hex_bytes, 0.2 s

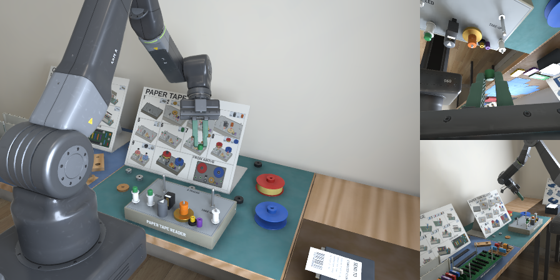R -11 417 850, 6 77 -63, 100 0 9, 14. Base. Camera 1389, 2 43 90, 100 -4 0

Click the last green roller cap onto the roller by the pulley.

6D18D0A3B99A7C39E3FFF800800800
